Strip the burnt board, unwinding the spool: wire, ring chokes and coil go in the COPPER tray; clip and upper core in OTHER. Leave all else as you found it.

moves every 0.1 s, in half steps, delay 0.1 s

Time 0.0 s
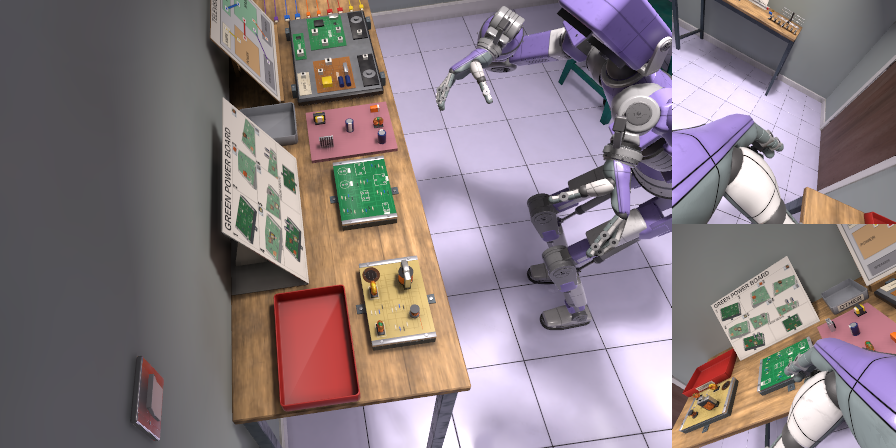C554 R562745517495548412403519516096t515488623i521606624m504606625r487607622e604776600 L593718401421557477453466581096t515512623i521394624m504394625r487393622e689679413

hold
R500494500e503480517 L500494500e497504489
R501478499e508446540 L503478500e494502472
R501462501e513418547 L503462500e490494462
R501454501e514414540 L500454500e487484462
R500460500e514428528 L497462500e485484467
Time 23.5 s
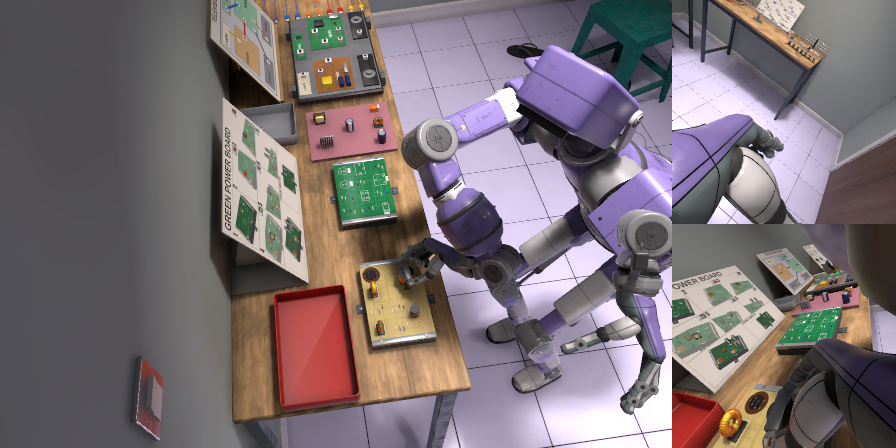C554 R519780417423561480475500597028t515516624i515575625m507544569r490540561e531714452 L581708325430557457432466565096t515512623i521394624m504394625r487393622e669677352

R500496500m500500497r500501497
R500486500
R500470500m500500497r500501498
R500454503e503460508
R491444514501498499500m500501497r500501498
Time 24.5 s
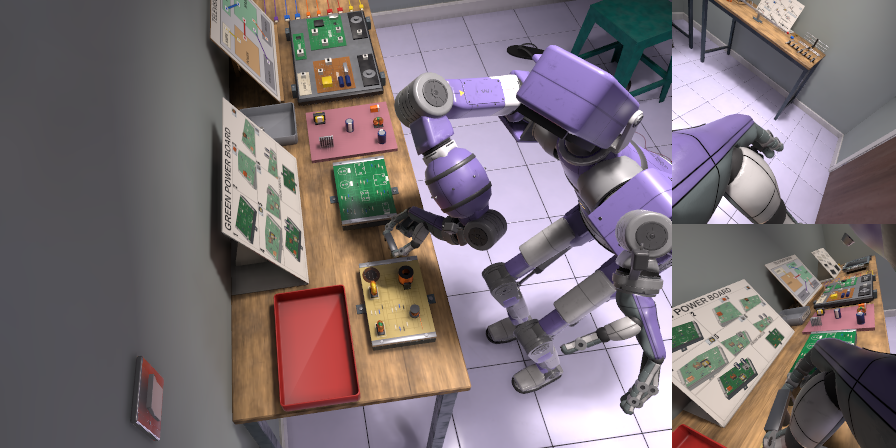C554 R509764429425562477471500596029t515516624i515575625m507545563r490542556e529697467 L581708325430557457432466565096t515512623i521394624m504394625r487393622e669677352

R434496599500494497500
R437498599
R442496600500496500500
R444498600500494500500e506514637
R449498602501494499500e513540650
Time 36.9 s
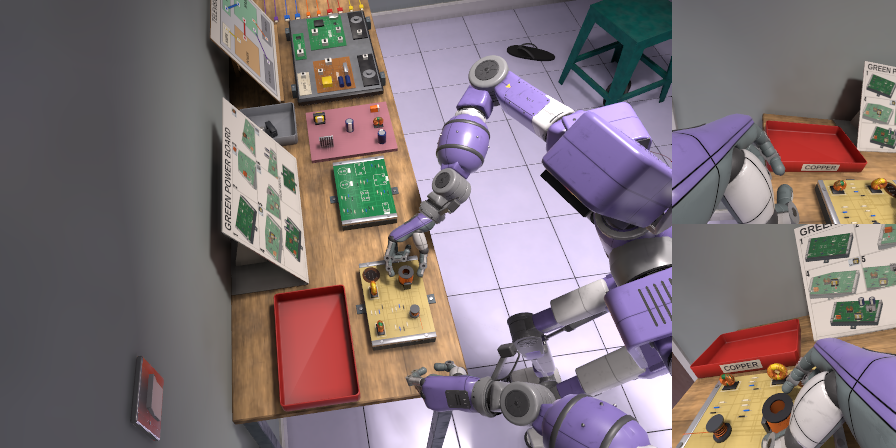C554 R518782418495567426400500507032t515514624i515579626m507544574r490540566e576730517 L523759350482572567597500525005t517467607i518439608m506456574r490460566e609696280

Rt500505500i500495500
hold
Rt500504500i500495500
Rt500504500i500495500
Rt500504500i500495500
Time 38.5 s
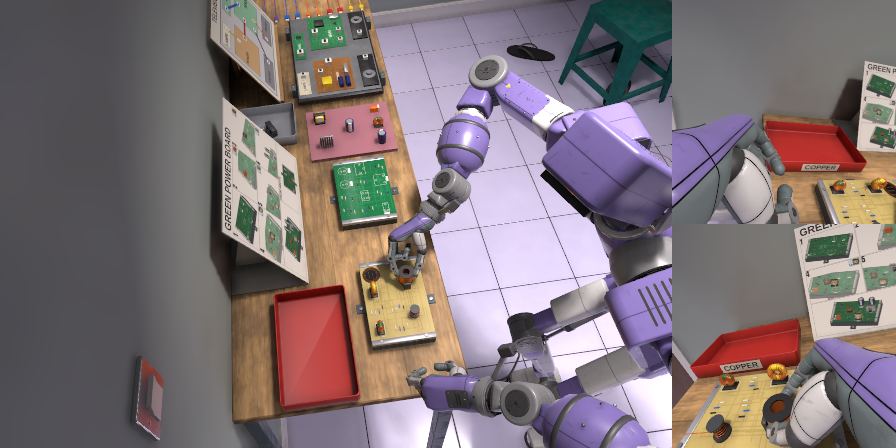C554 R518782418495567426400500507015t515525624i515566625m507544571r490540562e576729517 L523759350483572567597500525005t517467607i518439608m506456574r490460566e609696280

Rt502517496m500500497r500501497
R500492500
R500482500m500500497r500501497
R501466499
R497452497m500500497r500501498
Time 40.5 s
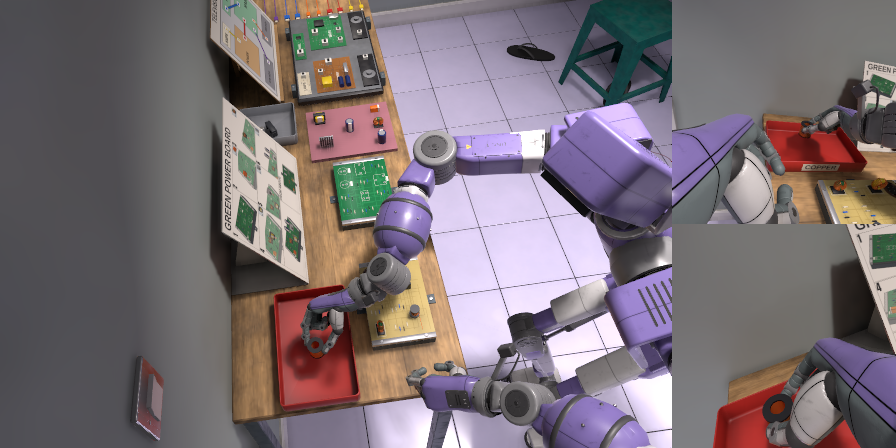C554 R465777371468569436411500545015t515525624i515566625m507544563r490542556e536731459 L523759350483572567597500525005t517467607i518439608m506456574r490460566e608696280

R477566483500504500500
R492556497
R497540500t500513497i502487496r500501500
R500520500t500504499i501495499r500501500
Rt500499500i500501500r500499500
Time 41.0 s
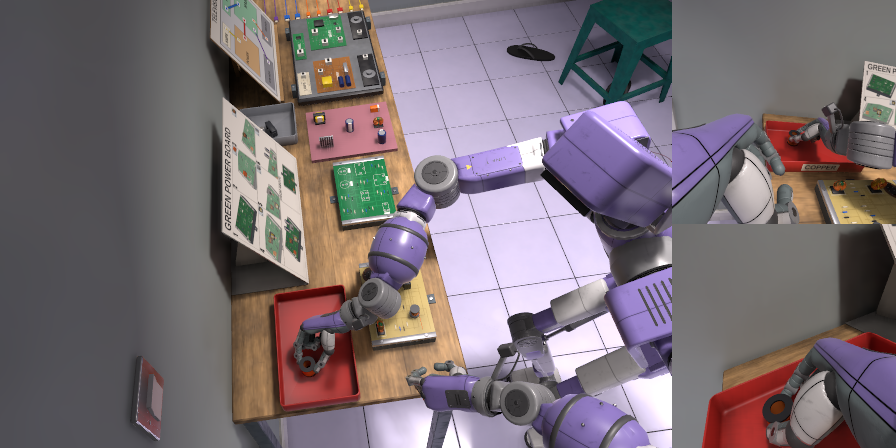C554 R461789367466569437412501548015t515525624i515566625m507544563r490543556e537739448 L523759350483572567597500525005t517467607i518439608m506456574r490460566e608696280

Rt501499500i500501500r500499500
Rt501498500i500502500
Rt500498500i500502500
Rt500495500i500507500m500500502r500500502
Rt500493500i500509500m500499506r500499505
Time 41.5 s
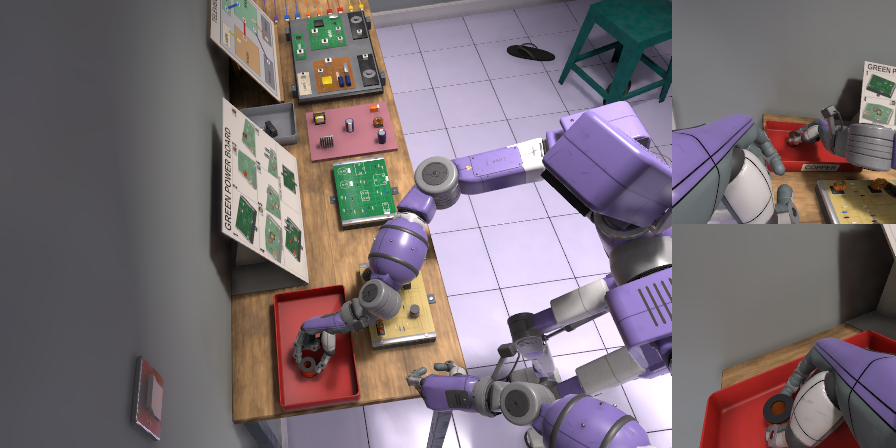C554 R461790367466569437412500548019t515522624i515569626m507544563r490542556e537740448 L523759350483572567597500525005t517467607i518439608m506456574r490460566e608696280

Rt500495500r500499505
Rm499500506r500499506
Rm499500505r500499505
Rm499500505r500499504
Rm500500503
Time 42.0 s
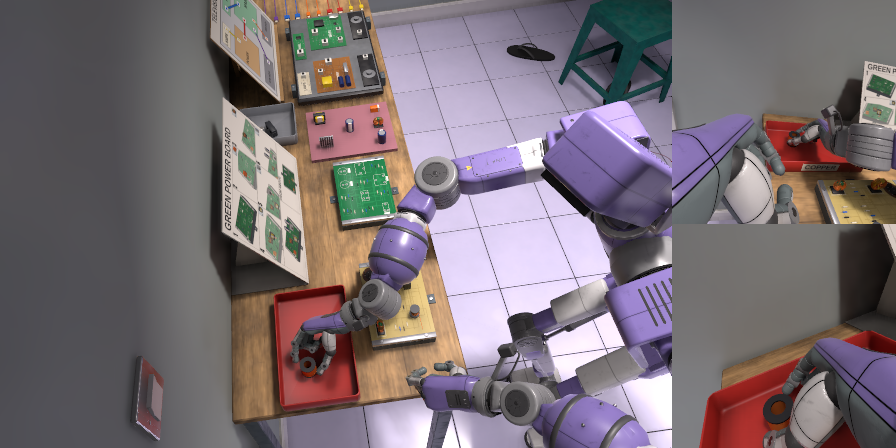C554 R461790367466569437412500548029t515516624i515577626m506543572r490540564e537740448 L523759350483572567597500525005t517467607i518439608m506456574r490460566e608696280

Rr500500501
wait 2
R503480506500498500500
R507460513500494500500
R513438524500488500500e494454551
R521434535500480500500t500503500i500496500
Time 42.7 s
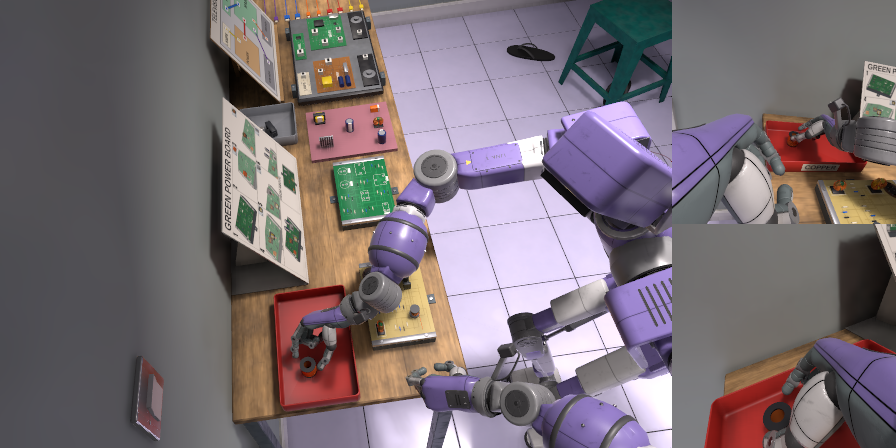C554 R462784369467569436411500545029t515516624i515577626m506543574r490540566e537738451 L523759350483572567597500525005t517467607i518439608m506456574r490460566e608696280

R537440554499472501500t500505500i500494500
R553462568497470500500i500494500
R563482575497470500500t500505500i500494500
R568492580499468499500t500504500i500495500
R569498581499468499500t500504500
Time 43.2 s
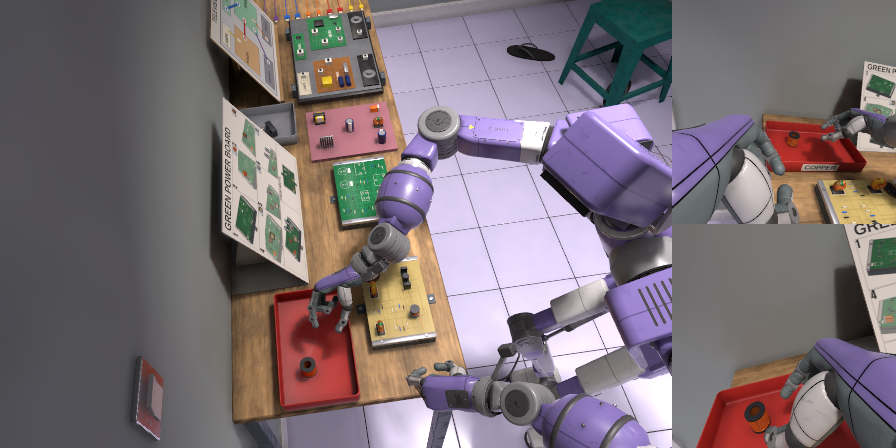C554 R474773384483568429403500523020t515522624i515571626m506543574r490540566e540729475 L523759350483572568597500525005t517467607i518439608m506456574r490460566e609696280

R570498582497468500500t500501500e556472599
R569498581497468500500t501508499i501490498m500500499r500500499
R566498578499468499500t500502500i500499500m500500501r500500501
R559506568499472499500m500500501
R548516554499480499500m500500501r500500501
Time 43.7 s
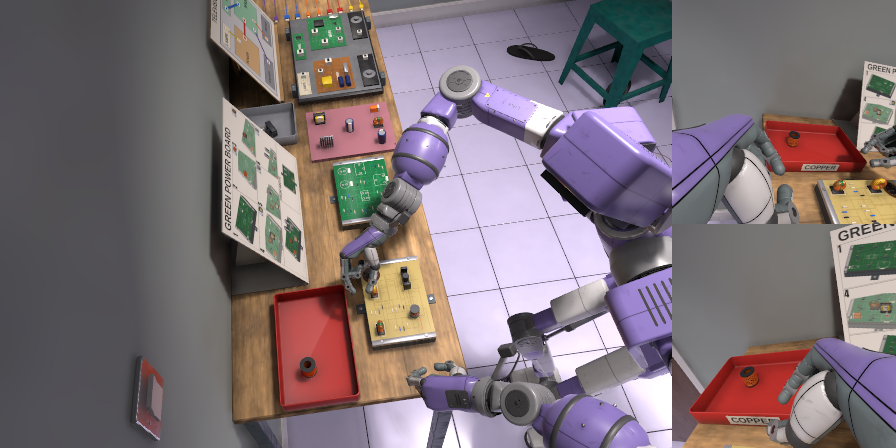C554 R493773405503567426400500496011t515528624i516564625m506543574r490540566e554721500 L523759350483572568597500525005t517467607i518439608m506456574r490460566e609697280

R531534534500488500500
R514548517
R504550504
R501540501
R500524500
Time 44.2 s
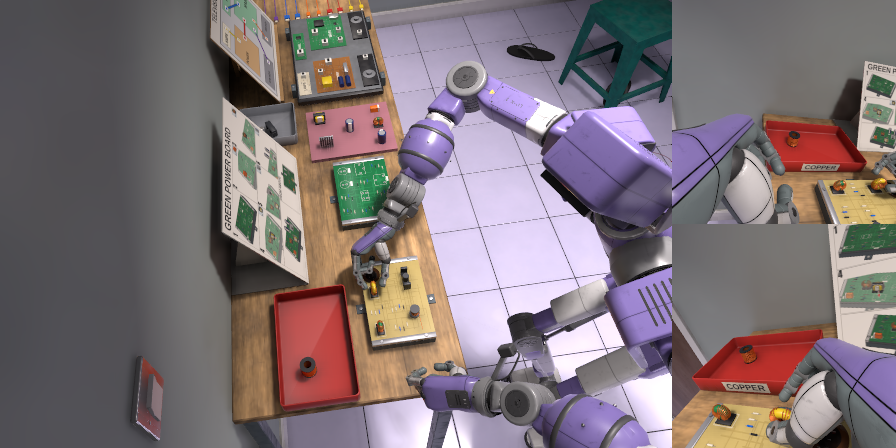C554 R498782411508567426401500489014t515526624i515567626m506543575r490540566e560723505 L523759350483572567597500525005t517467607i518439608m506456574r490460566e609697280

R500516500
hold
hold
hold
Rt500504500i500496500
Rt500506500i500494500
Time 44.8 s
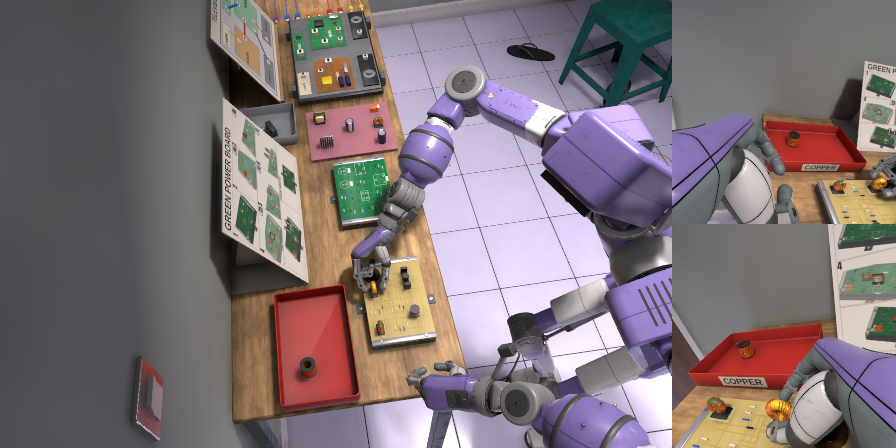C554 R498785411508567426401500489014t515526624i515567626m506543575r490540566e560726505 L523759350483572567597500525005t517467607i518439608m506456574r490460566e609696280

Rt500506500i500494500
Rt500505500i501493500
Rt500505500i501493500
Rt500504500i501493500
Rt500505500
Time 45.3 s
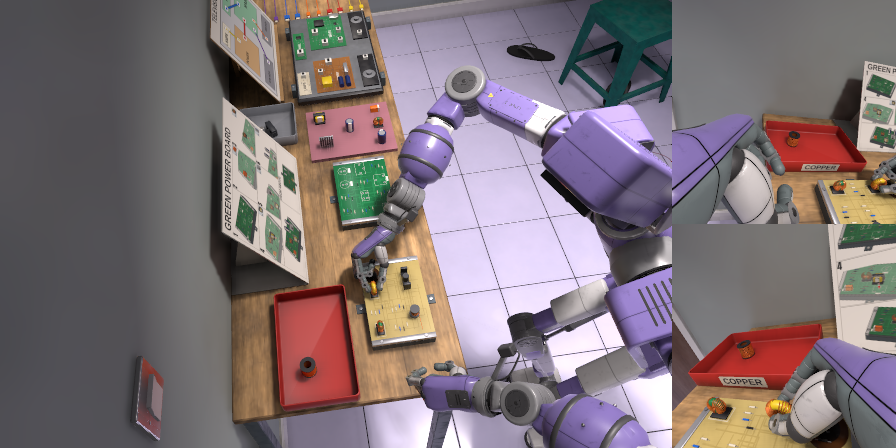C554 R498785411508567426401500489001t515534625i516558626m506543575r490540566e560726505 L523759350483572567597500525005t517467607i518439608m506456574r490460566e609696280

Rt500506498i501492497r500500499
Rt501518493i503481491m500500497r500500497
Rt503529486i506470484
Rt504531485i507469483m500500497r500500497
Ri506470484m500500497r500500497
Rt503530486m500500497r500500497
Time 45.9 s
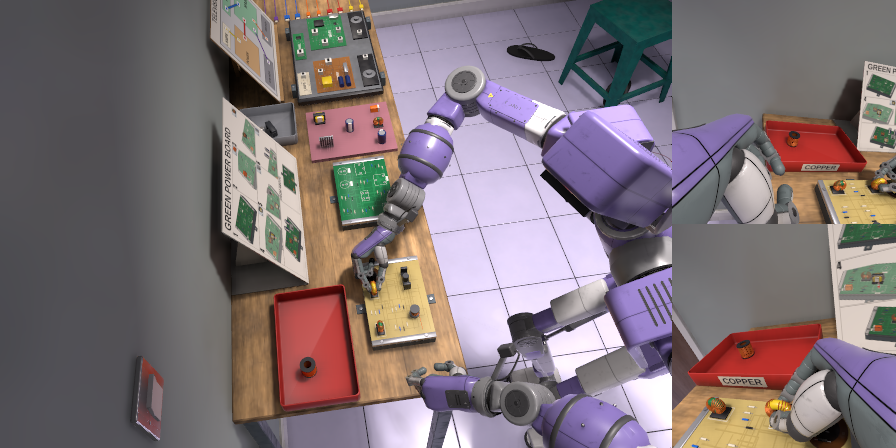C554 R498785411508567426401500489000t516537624i516554625m506543572r490540563e560726505 L523759350483572567597500525005t517467607i518439608m506456574r490460566e609696280

Rm500500497r500500497
Rm500500497r500500497
hold
Rm500500497r500501497
R501498499
Rm500500497
Rt503530485r500501499
hold
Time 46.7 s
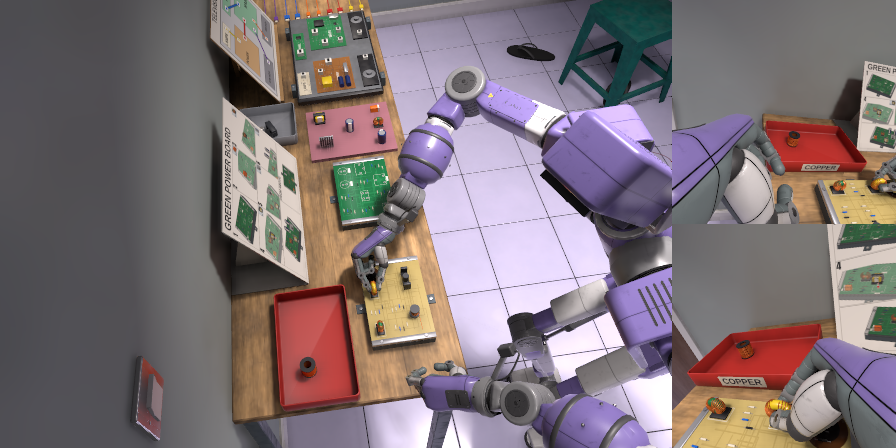C554 R498785411508567426401500489000t516537624i516554625m506544565r490541557e560727505 L523759350483572567597500525005t517467607i518439608m506456574r490460566e609696280

Rm500501498r500501499
hold
R501494499
R501486499
R500472497500500500500
R499452496500504500500
R487460487501514499500
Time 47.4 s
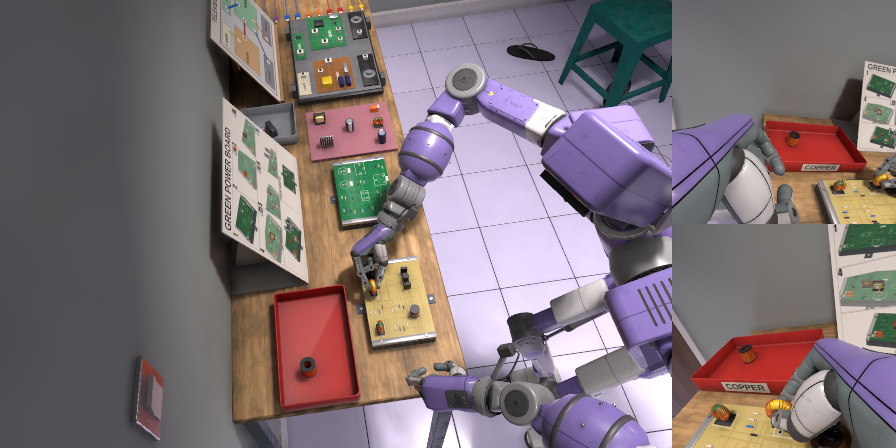C554 R498781410507567426401500490000t514538623i517554625m507545563r490542556e560725505 L523759350483572567597500525005t517467607i518439608m506456574r490460566e609696280

R465464470501522499500e476506476
R444476452501528499500t504522491i504476489r500501500e458512457
R428488439503534500500t504520492i504478490
R421500435503538500500t504523490i504475488
R420502433503538500500t504526488i505472485
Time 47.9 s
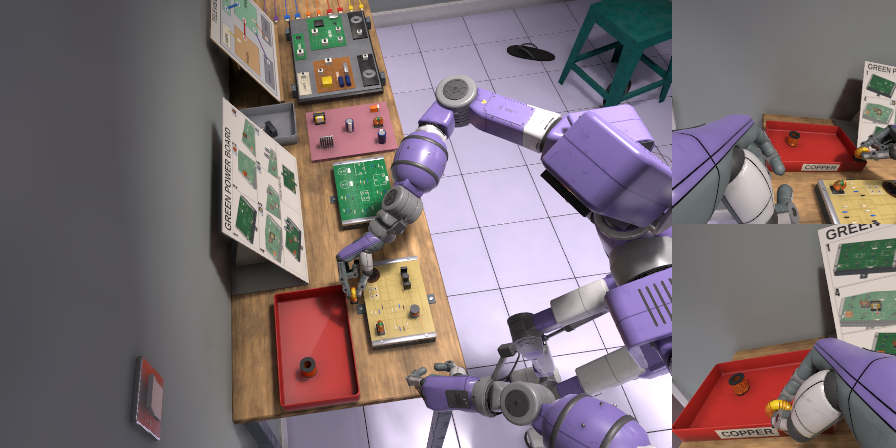C554 R485774400491568427401501513000t515537624i516555626m507545563r490543556e553726497 L523759350482572567597500525005t517467607i518439608m506456574r490460566e609697280

R418504432503538500500t505529486i506469483
R418506429506538500500e445512382
R424516435506534500500e457512382
R438532449503528500500e472522398
R458552466501518501500e486532424
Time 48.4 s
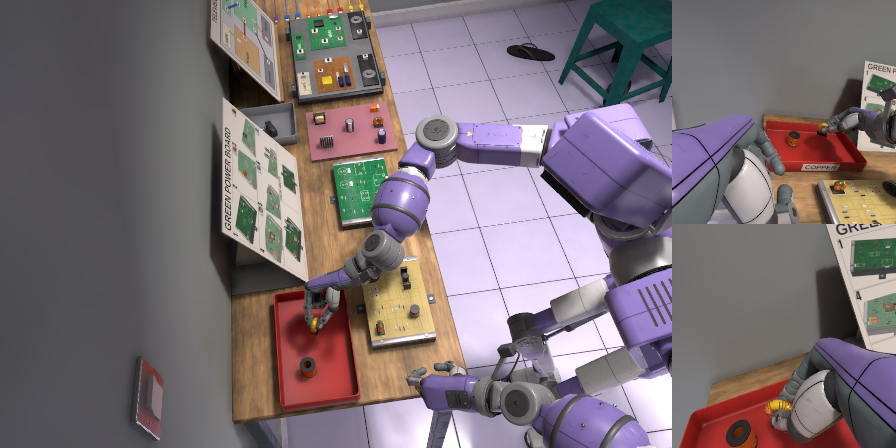C554 R464776383470571436409501542000t515537623i517554625m507545563r490543556e539731471 L523759350483572567597500525005t517467607i518439608m506456574r490460566e609696280

R476562482
R490558493
R499544499500502500500
R500526500t503515494i503484493
R500512500t501500500i500499500
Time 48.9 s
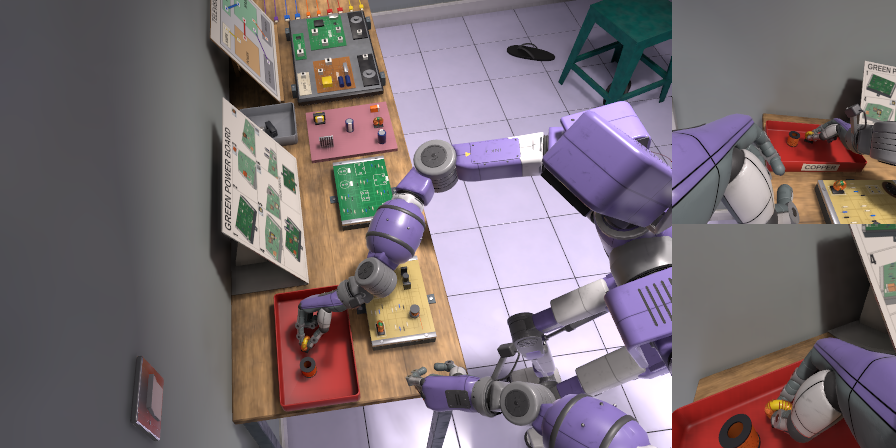C554 R460789379466571438412500548000t515537623i517554625m507545563r490543556e537738459 L523759350483572567597500525005t517467607i518439608m506456574r490460566e608697280

Rt500499500i499501500
Rt500499500i497502500
Rt500499499i499502499
Rt500498499i499502499
Rt500492500i498510499m500499504r500498504
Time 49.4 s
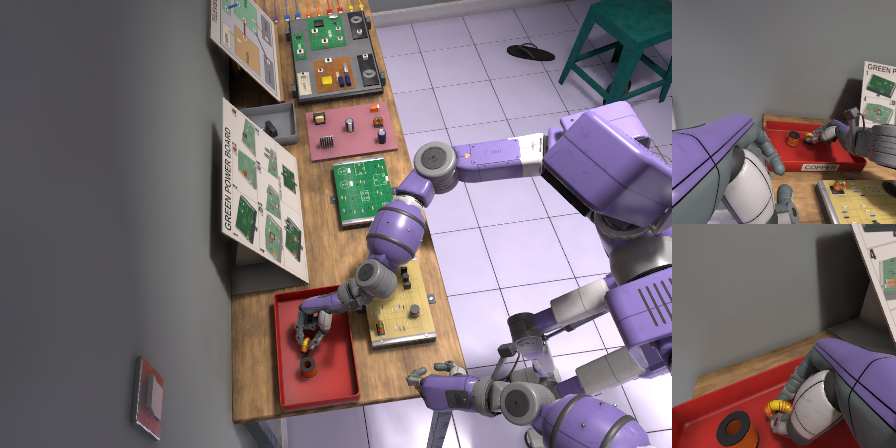C554 R459790379466571438412500548002t514534624i517557625m507545563r490543556e538739459 L523759350483572567597500525005t517467607i518439608m506456574r490460566e608696280

Rt500490501i498511500r500497506
Rt501493501i499508500m500499508r500497507
Rt501498501r500499506
Rr500500504
Rt500501500m500501503r500500503
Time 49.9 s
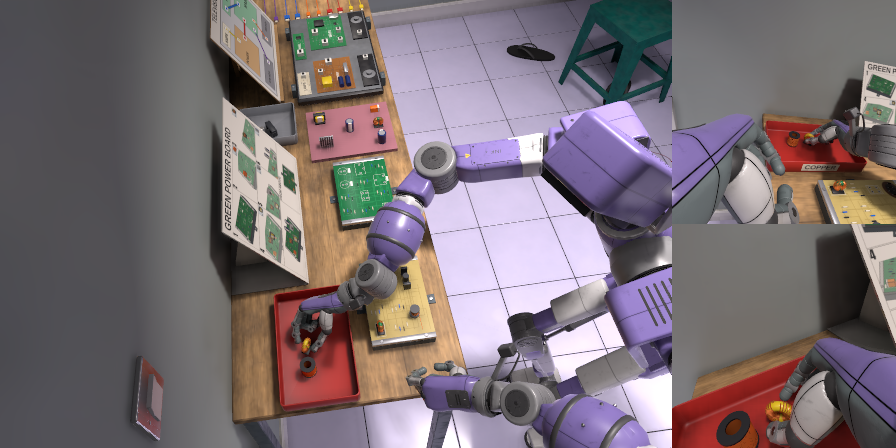C554 R459790379466571438412500548015t515526624i515568625m507543570r490540564e538739459 L523759350483572567597500525005t517467607i518439608m506456574r490460566e608696280

Rm500500502
Rm500500502
Rm500500502
hold
R500502500
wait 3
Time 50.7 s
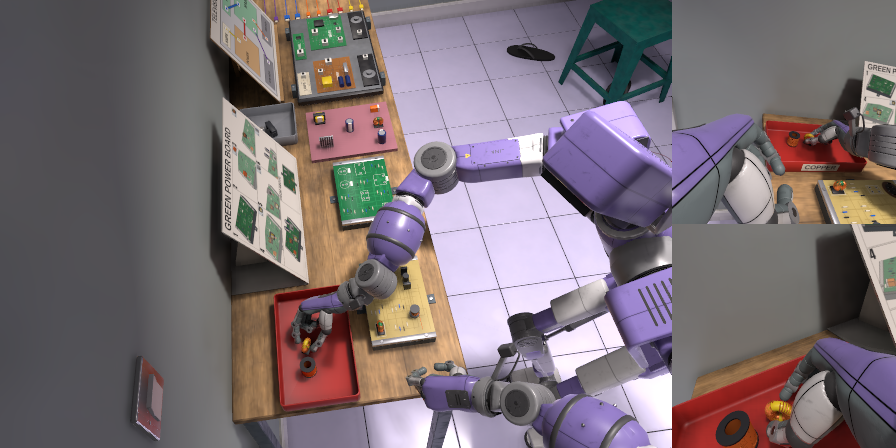C554 R459790379466571438412500548014t515527624i515568625m507544574r490540566e538739459 L523759350483572567597500525005t517467607i518439608m506456574r490460566e608696280

R501482504500498500500
R506460511500494500500
R511436520500484500500
R524432524499474499500
R547440521497468500500
R571462517497466500500
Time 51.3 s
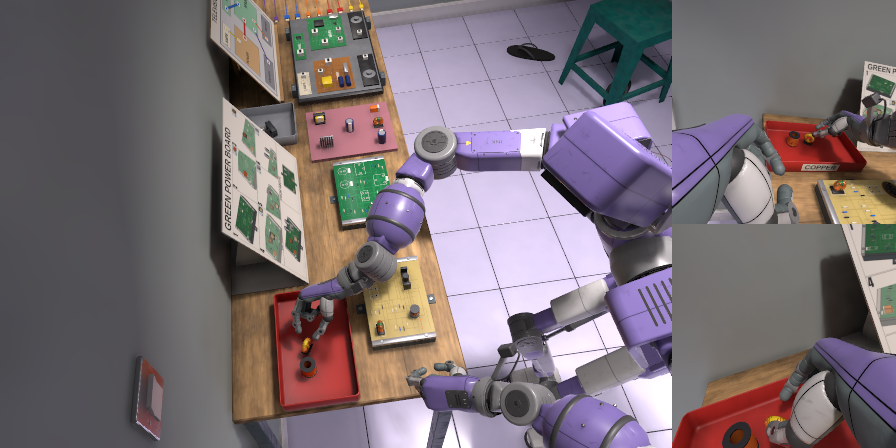C554 R462779383473571435408500539014t515527624i515568625m507544574r490540566e538733467 L523759350483572568597500525005t517467607i518439608m506456574r490460566e608697280

R588484512497464500500e524480569
R593494509497462500500e527482567
R598500508497462500500e528488560
R595502508497462500500e529488555
R585506506499466499500
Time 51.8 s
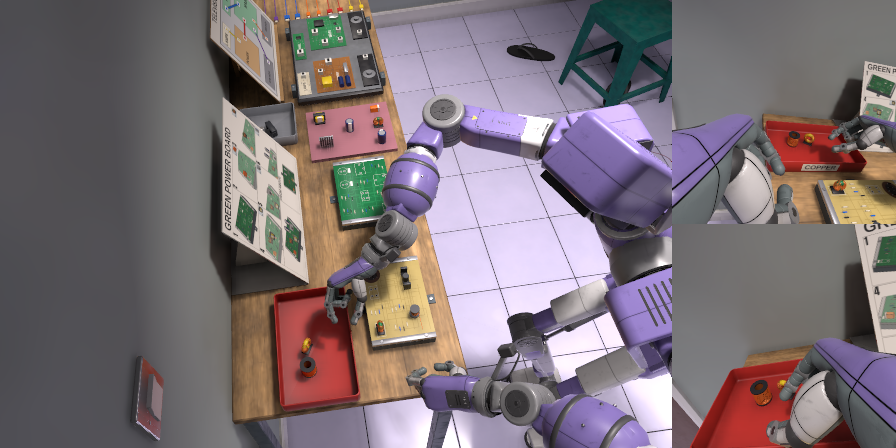C554 R485774386494569428400500508014t515527624i515568625m507544574r490540566e544728485 L523759350483572567597500525005t517467607i518439608m506456574r490460566e609696280

R572516505499472499500
R548532503499482499500
R524546502
R508546500
R503538500
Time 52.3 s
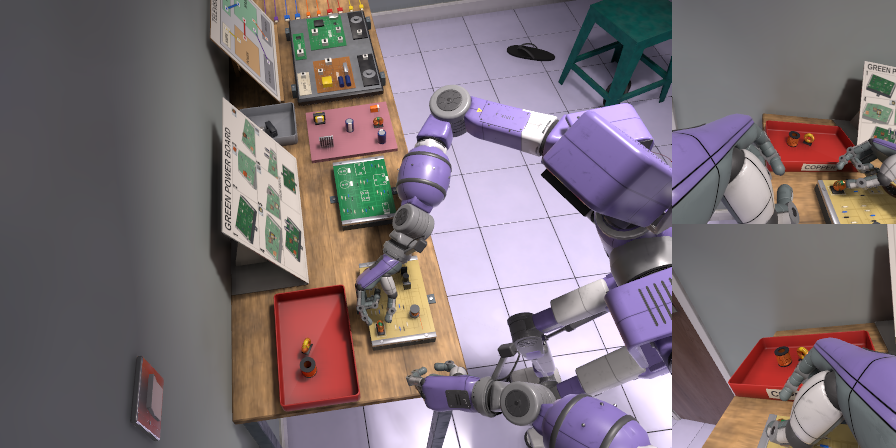C554 R501780387509568427401500489014t515527624i515568625m507544574r490540566e549730492 L523759350483572567597500525005t517467607i518439608m506456574r490460566e608697280

R500526500
R500516500
hold
hold
hold
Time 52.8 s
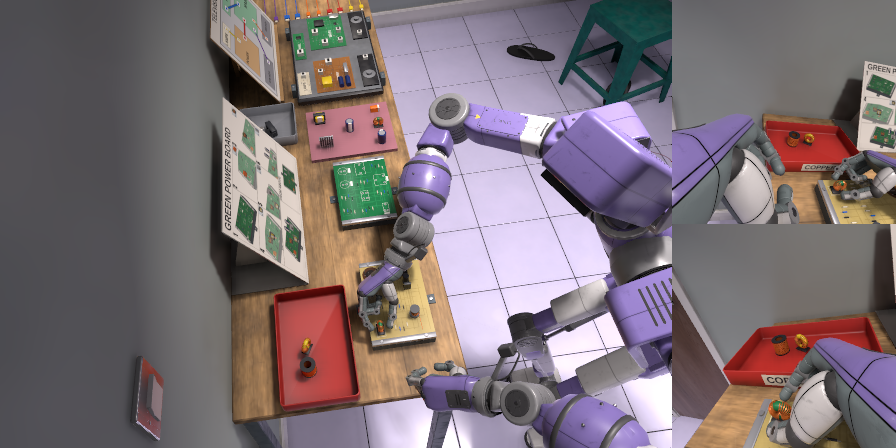C554 R501786387509568427401500488014t515527624i515568625m507544574r490540566e549735492 L523759350483572567597500525005t517467607i518439608m506456574r490460566e608696280

Rt500505500i500496500
hold
hold
Rt500504500i500496500
Rt500504500i500496500
Rt500504500
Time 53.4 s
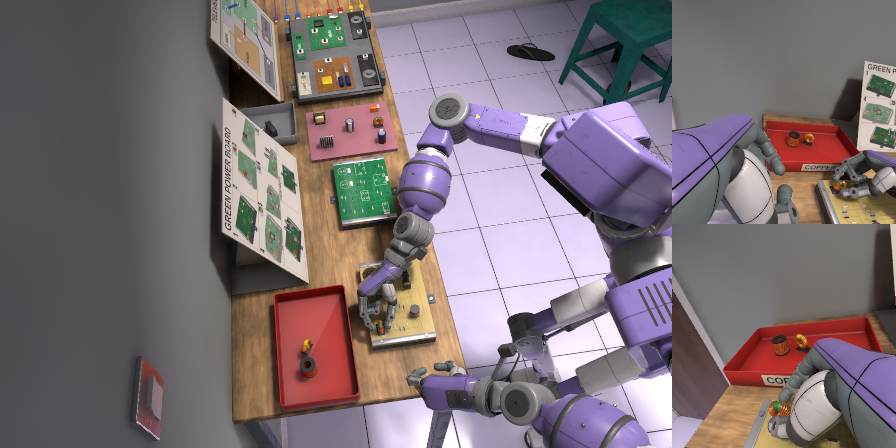C554 R501786387509568427401500489007t515532624i515564625m507544574r490540566e549735492 L523759350483572567597500525005t517467607i518439608m506456574r490460566e608696280

Rt500504500i501496500
Rt500499500i501496500
Ri500496500
Rt500506499i500496499
Rt501519494i502485494m500500498r500500498
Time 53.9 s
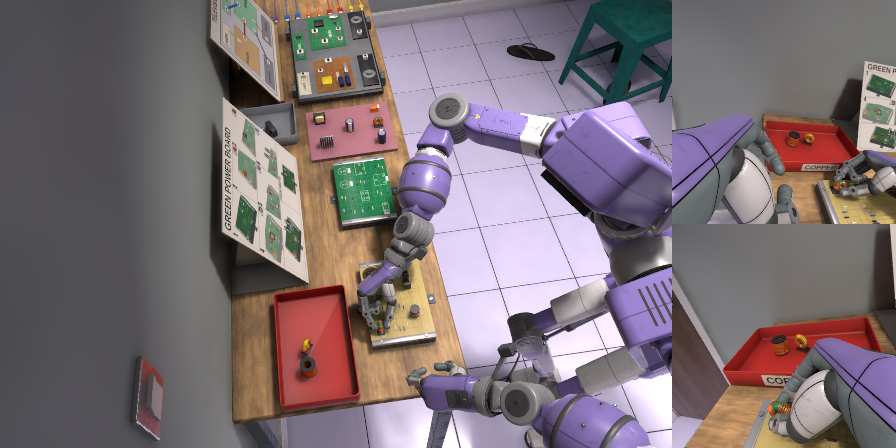C554 R501786387509568427401500489003t515533625i516559626m507544574r490540566e549734492 L523759350483572567597500525005t517467607i518439608m506456574r490460566e608696280

Rt503530487i505475487m500500497r500500497
Rt504532485i506471485
Rm500500497r500500497
Rm500500497r500500497
Rm500500497
Rm500500497r500500497
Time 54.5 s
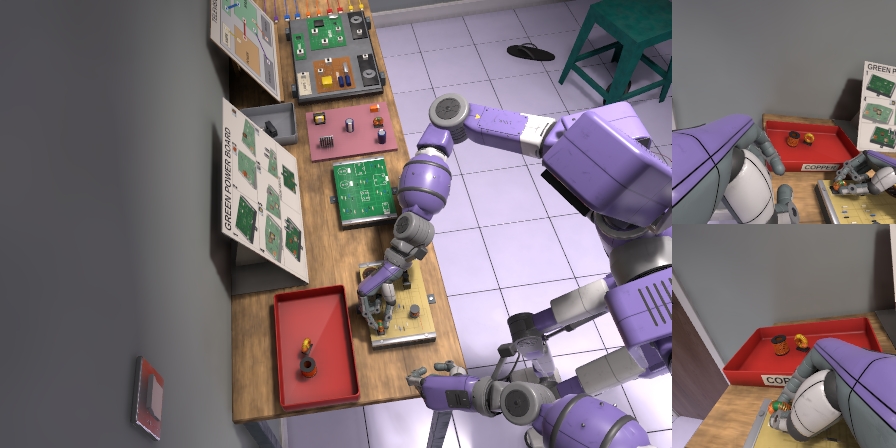C554 R501786387509568427401500489000t515536624i516557625m507544570r490540562e549735492 L523759350483572567597500525005t517467607i518439608m506456574r490460566e608696280

R500496500
R500488500m500500497r500501497
R497474500501502501500
R496456499501506501500m500500497r500501498
R483456503500514500500e494474497
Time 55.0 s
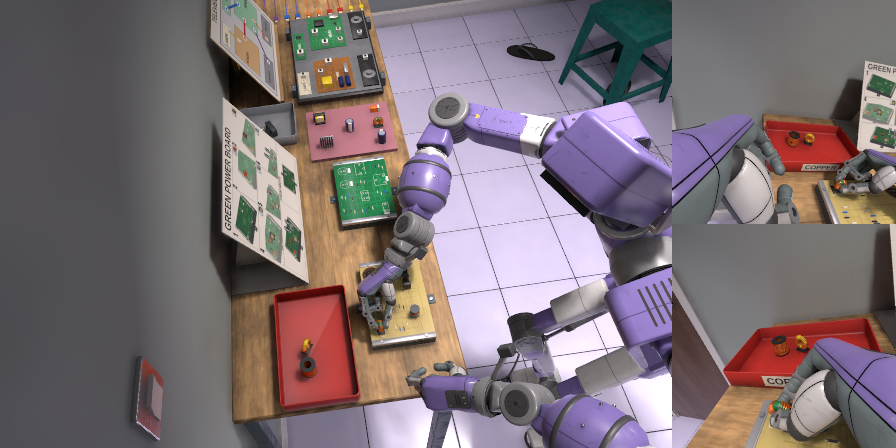C554 R501784387508568427401500489000t515537624i516557625m507544566r490541558e549733492 L523759350483572567597500525005t517467607i518439608m506456574r490460566e608696280

R460462505501524499500
R436474507503530500500m500501498r500501499
R422488507503534500500
R414500507503536500500
R411502507504536499500
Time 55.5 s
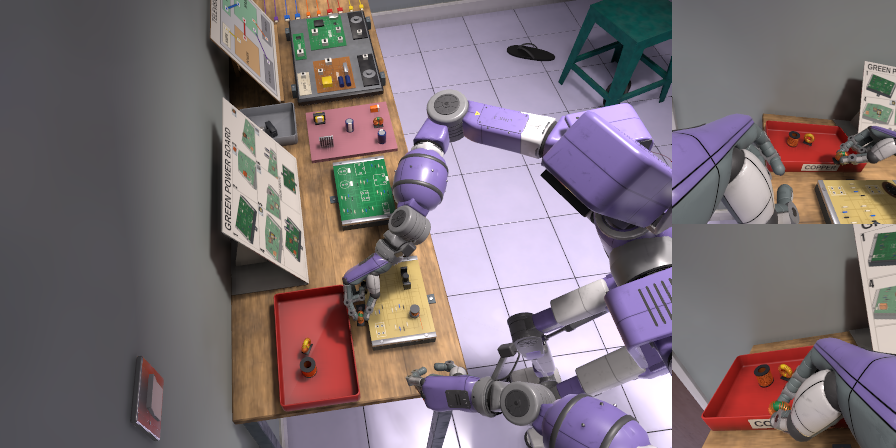C554 R488775388493569428401500510000t515537624i516557625m507545563r490542556e546730488 L523759350483572567597500525005t517467607i518439608m506456574r490460566e609696280

R409502508503536500500
R411504507503538500500e473502439
R419516507503534500500
R429534505503526500500
R449552505503518500500
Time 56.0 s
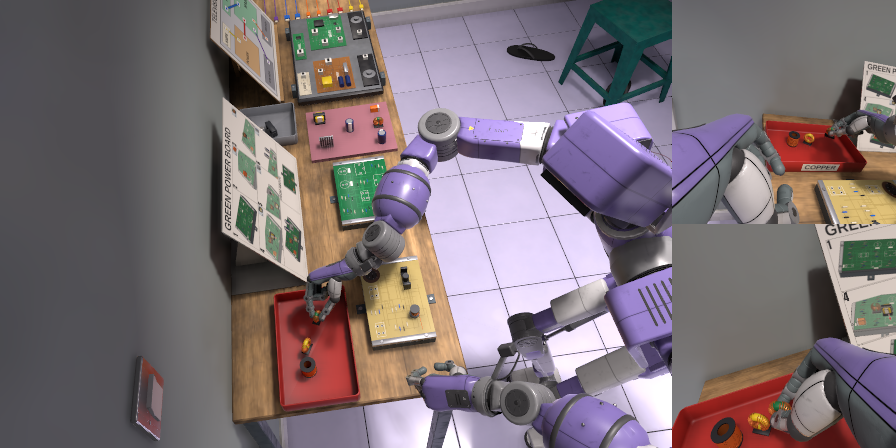C554 R465777390472571436409501541000t515537624i516557625m507545562r490542556e540731474 L523759350482572567597500525005t517467607i518439608m506456574r490460566e608696280

R472560503
R489554500
R497542500
R500524500t502516494i502485494
Rt501500500i500499500
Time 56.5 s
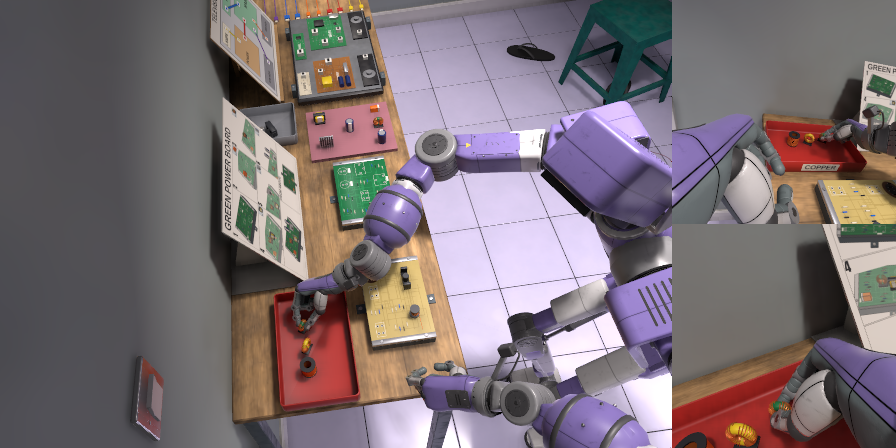C554 R457790391467572439412500548000t515537624i516557625m507545562r490542556e539739467 L523759350483572567597500525005t517467607i518439608m506456574r490460566e608697280

R500502500t500499500i500501500
Rt500499500i500501500
Rt500499500i500502500
Rt500498500i500502500
Rt500491500i499509500m500499504r500499504
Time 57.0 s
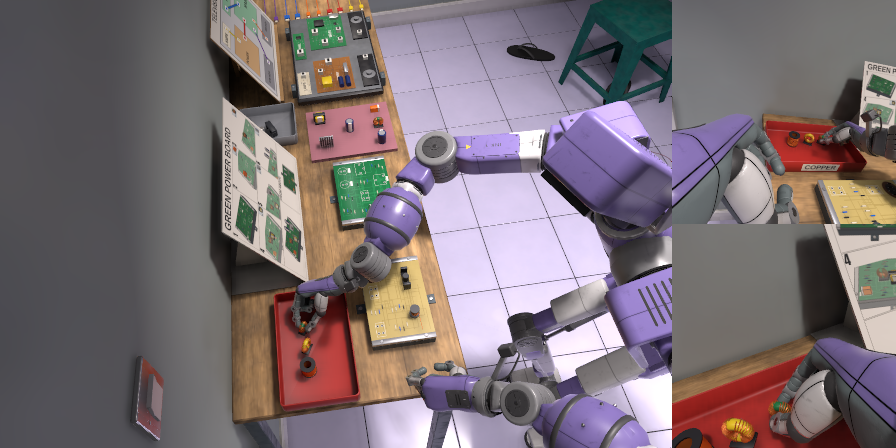C554 R457791391467572439412500548003t515534624i516560625m507545562r490542556e539740467 L523759350483572567597500525005t517467607i518439608m506456574r490460566e608696280

Rr500499505
Rt500494500i499505500m499499508r500500506
Ri500501500m499500505r500499506
Rr500499505
Rm500500502
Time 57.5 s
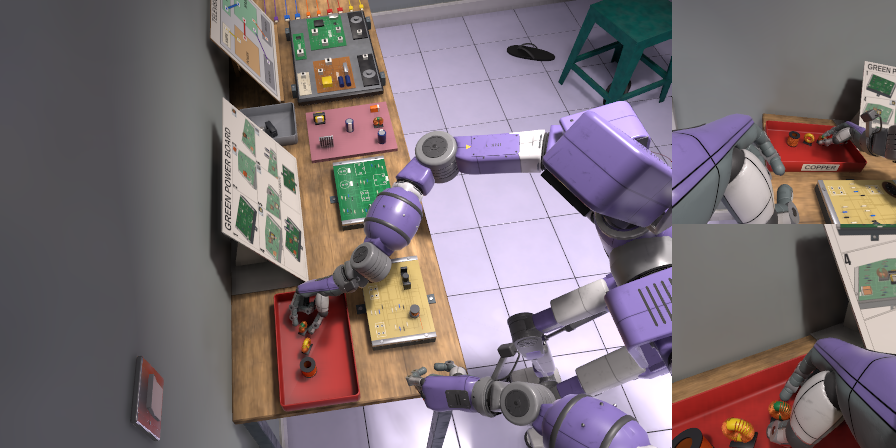C554 R457791391467572439412500548015t515526624i515568625m506544569r490541562e539739467 L523759350483572567597500525005t517467607i518439608m506456574r490460566e608696280

Rm500500502
Rm500500502
Rm500500502
R503490503m500500502
R504472507499498501500m500500502
R508446517499494501500
